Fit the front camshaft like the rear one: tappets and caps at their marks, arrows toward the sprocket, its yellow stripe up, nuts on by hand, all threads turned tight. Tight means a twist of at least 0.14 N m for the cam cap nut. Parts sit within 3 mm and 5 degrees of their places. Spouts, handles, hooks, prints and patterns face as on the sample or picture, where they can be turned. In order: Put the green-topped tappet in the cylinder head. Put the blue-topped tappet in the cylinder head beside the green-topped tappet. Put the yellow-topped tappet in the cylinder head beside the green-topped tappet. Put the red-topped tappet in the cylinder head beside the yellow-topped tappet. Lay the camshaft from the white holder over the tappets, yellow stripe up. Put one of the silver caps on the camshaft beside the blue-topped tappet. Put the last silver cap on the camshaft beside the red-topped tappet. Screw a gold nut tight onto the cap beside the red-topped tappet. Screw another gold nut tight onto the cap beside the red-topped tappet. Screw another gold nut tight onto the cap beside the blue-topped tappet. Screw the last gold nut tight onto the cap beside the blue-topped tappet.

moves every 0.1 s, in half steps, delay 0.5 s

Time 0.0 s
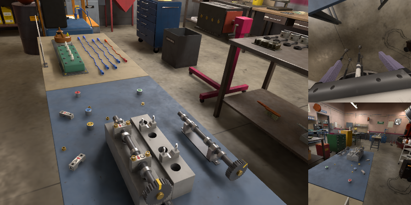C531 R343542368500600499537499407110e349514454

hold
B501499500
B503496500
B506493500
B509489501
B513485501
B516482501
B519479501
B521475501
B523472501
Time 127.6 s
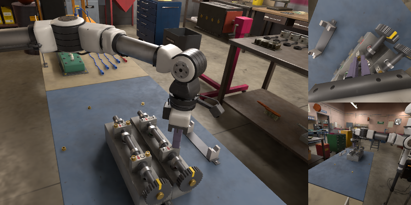C531 R519603367500600499477499403010e441544413

R501498499500480500500
R500500500500446500500
R500500500500418500500
R500500500500400500500
R500500500500390500500
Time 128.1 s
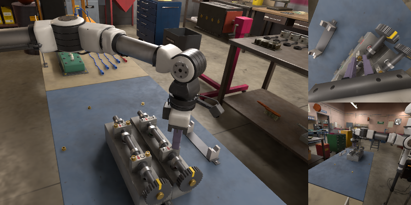C531 R519603367501600500477500403020e441543414

R500500500500388500500
R500500500500388500500
R500500500500390500500
R500500500500390500500
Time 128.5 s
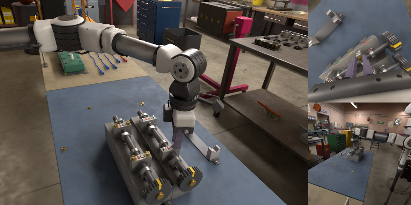C531 R519603367500600500522500402018e441543413

R500500500501388499500
R500500500501388499500
R500500500500388500500
R500500500500388500500
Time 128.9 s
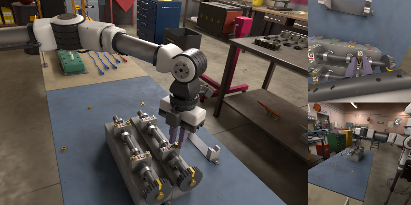C531 R519603367500600500587500451018e441542413

R500500500501388499500
R500500500501390499500
R500500500499390499500
R500500500499388499500
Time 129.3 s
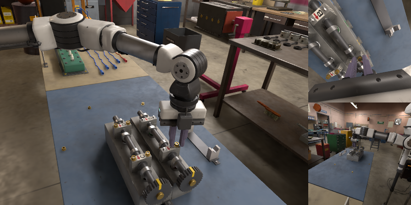C531 R519603367500600500595500531018e441541412

R499500501500388500500
R500500500500388500500
R500500500501388499500
R500500500501388499500e500482494
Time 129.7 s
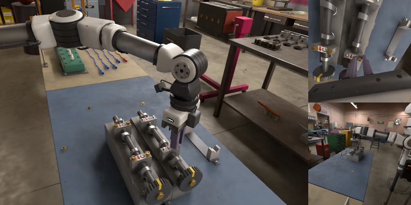C531 R519603367500600500541500591018e441539412

R500500500500390500500
R500498500500390500500
R500500500500388500500
R500500500500394500500
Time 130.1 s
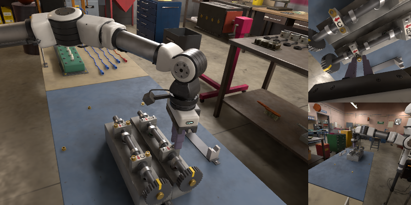C531 R519603367500600500459500591018e441537412

R500500500500404500500
R500500500500432500500
R500500500500468500500
hold
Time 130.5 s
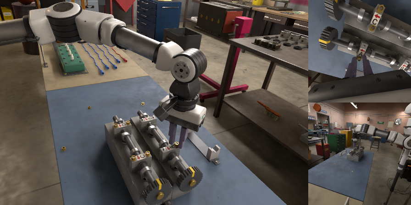C531 R519603367500600500405500531018e441534411

hold
R500500500500502500483
hold
hold
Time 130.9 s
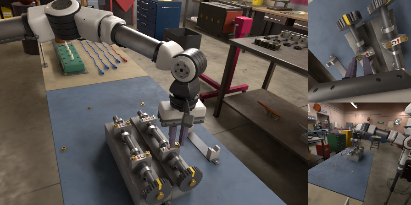C531 R519603367500600500404500472018e440533411

hold
hold
hold
R499500499500504500500
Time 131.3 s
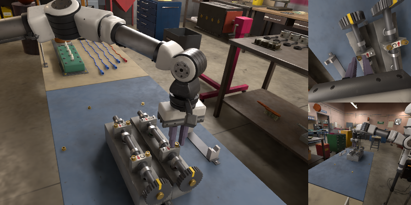C531 R519603367500600500404500471018e440533411

R499500499500528500500
R499500499500556500500
R499500499500584500500
R499500499500602500500
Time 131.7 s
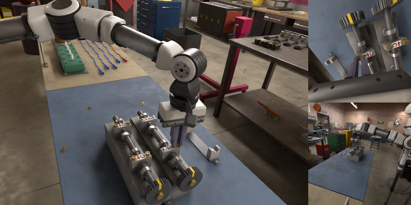C531 R520603367500600500404500471010e440533411

R497500500501610501500
R497500500501612501500
R497500500500614503500
R497500500500614503500
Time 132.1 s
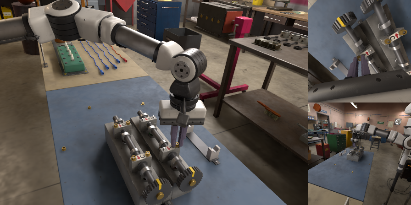C531 R520603367500600500400500509010e441534411

R497500500500612503500
R497500500500612503500
R497500500500612503500
R496500501500612503500
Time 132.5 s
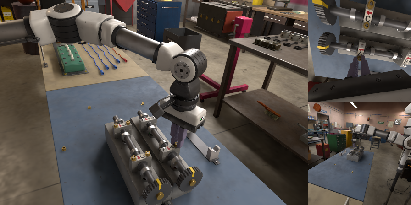C531 R520603367500600500439500579010e441536412

R496500501500612503500
R496500501501614501500
R497500503501614501500
R497500503501612501500
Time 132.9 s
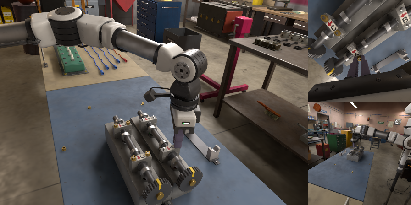C531 R520603367500600500518500598010e441538412

R497500503501612501500
R497500503501612501500
R497500503501612501500
R499500501501610501500
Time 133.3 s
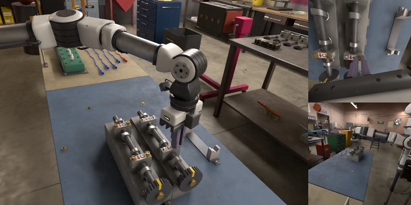C531 R520603367501600500585499552010e441540413

R500500503501596501500
R500500503501576501500
R500500503501544501500
R500500503500518500500
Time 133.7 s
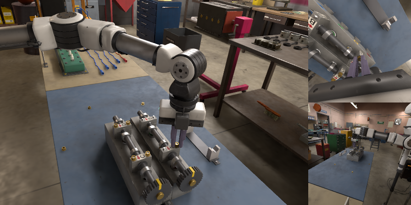C531 R520603367501600500596499472010e441541413

hold
hold
R499500501500504500521
hold
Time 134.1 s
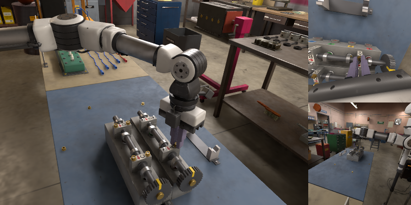C531 R519603367500600500569500428010e441542413

hold
hold
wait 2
R500490500
R500470503500498500500
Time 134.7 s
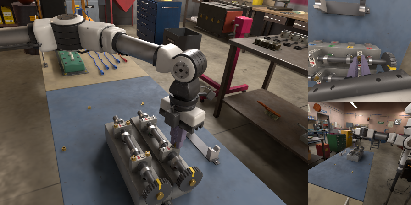C531 R519603367500600500568499426010e441542413

R495462524500482500500
R484474560500456500500
R477488585500438500500
R475494595500430500500
